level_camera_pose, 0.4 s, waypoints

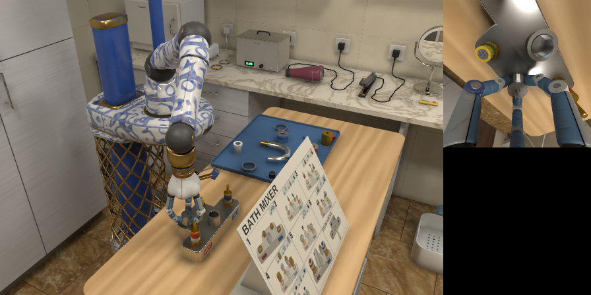R -108 746 870, 1 100 1, -8 1 -100, 27, tips 0 -21 145, 19 11 145, -18 11 145. Base. Camera 810, -1 52 86, 100 2 0
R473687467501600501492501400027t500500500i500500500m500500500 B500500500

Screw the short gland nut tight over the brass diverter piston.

R473686467501600501418501443012t500525486i469482479m530482479
